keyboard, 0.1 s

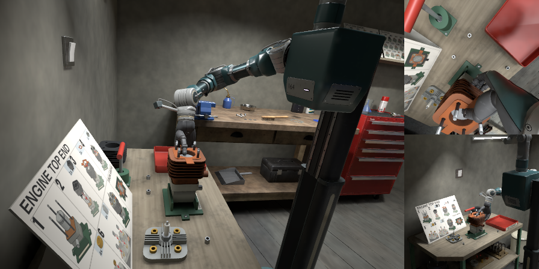R -27 318 711, 20 46 -86, -10 89 45, 51, tips 15 15 124, 21 81 125, 4 81 125, -13 83 122, -27 76 109. Base. Camera 1265, 4 30 95, 99 -12 0

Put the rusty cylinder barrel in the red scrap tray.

> d1 r4 s1 k1 q1 x15
